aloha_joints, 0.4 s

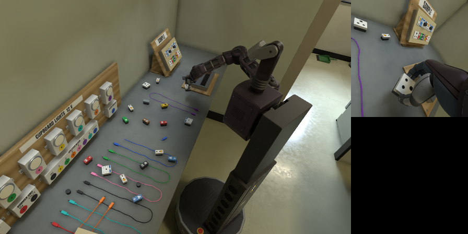R joints 95 28 -121 94 53 -68 110, 572 -129 117, 0 0 -100, 88 -48 0, 40, tips 13 13 104, 20 66 105, 5 66 105, -8 34 48, -18 34 44. Torso joints 741. Base. Camera -292 787 1026, 51 -50 -70, -62 -78 10
[1.658, 0.489, -2.119, 1.638, 0.922, -1.195, 1.928, 0.50, 0.013, 0.013, 0.104, 0.020, 0.066, 0.105, 0.005, 0.066, 0.105, -0.008, 0.034, 0.048, -0.018, 0.034, 0.044, 0.741, 0.000, 0.000, 0.000]

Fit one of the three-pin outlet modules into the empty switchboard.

[1.657, 0.489, -2.120, 1.635, 0.922, -1.192, 1.926, 0.32, 0.014, 0.026, 0.102, 0.019, 0.059, 0.104, 0.005, 0.060, 0.104, -0.008, 0.034, 0.048, -0.018, 0.034, 0.044, 0.741, 0.009, -0.036, 0.083]
